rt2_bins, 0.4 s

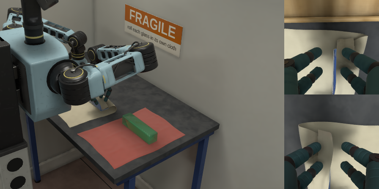R 346 69 68, 0 0 -100, -100 0 0, 31, tips 19 -24 131, 19 23 131, -19 23 131, -19 -23 131. L 347 240 69, 0 0 -100, 100 0 0, 30, tips 19 23 131, 19 -23 131, -19 -23 131, -19 23 131. Base. Camera -395 -1102 896, 56 66 -50, 78 -62 5

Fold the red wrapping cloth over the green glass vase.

0 146 92 147 128 128 128 187 128 129 128 128 128 128 128 128 128 128 128 128 146 91 147 128 128 128 185 128 128 128 128 128 128 128 128 128 128 127 129 128 128 128
